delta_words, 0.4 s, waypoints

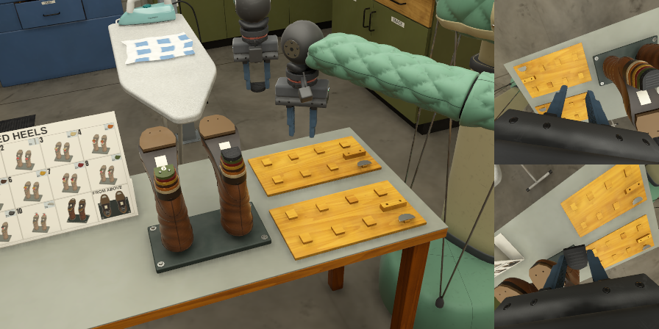R -9 549 1167, 0 100 0, 100 0 -1, 38. L 87 574 958, -1 100 0, -97 -1 25, 35. Base. Camera 886, -4 57 82, 100 7 0

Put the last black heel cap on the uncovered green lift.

R left 69 down 1 near 72 ccw 5 close 10 L right 100 down 28 away 6 cw 19 tipright 1 B500500500
